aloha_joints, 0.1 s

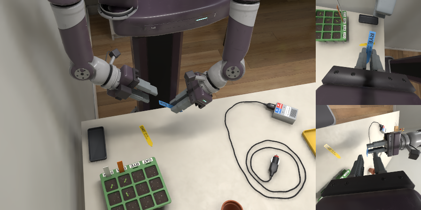R joints 30 26 41 108 66 52 -85, 338 -166 232, 13 75 -64, 11 63 77, 30. L joints -20 27 63 72 81 44 26, 360 -85 169, -12 -69 -72, -99 17 0, 16. Torso joints 846. Camera 866 -292 889, -58 17 -80, 29 96 0
[-0.354, 0.475, 1.092, 1.260, 1.420, 0.766, 0.461, 0.17, 0.529, 0.450, 0.719, 1.887, 1.154, 0.905, -1.475, 0.32, 0.846]

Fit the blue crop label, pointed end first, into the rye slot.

[-0.353, 0.442, 1.123, 1.272, 1.459, 0.778, 0.412, 0.15, 0.505, 0.462, 0.737, 1.877, 1.191, 0.896, -1.497, 0.32, 0.846]
